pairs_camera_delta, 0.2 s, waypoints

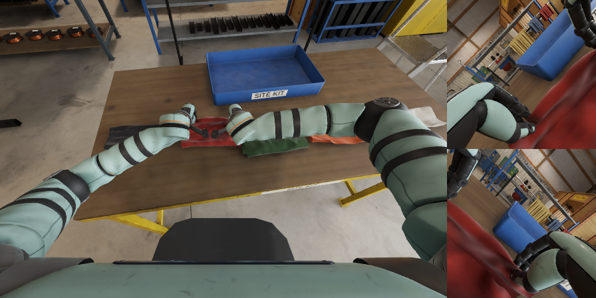R 33 -110 646, -4 22 98, 0 -98 22, 0, tips 13 35 103, 18 47 104, 4 48 104. L -114 -111 646, 3 22 97, 1 97 -22, 0, tips 14 -32 104, 19 -43 105, 3 -45 105. Base. Head 0 55. Camera 558, 0 -52 -86

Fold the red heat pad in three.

R: position x=+0 y=+14 z=+0 rotation rx=+2.9 ry=+0.1 rz=+0.3 thumb thumb_x=+1 thumb_y=+5 thumb_z=-2 index index_x=-1 index_y=-4 index_z=-2 middle middle_x=+0 middle_y=-1 middle_z=-1 | L: position x=+0 y=+15 z=+1 rotation rx=+3.1 ry=-0.1 rz=-0.3 thumb thumb_x=+0 thumb_y=-9 thumb_z=-3 index index_x=-2 index_y=+7 index_z=-3 middle middle_x=+0 middle_y=+2 middle_z=-1 | base forward=+0 left=+0 turn_left=+0.0
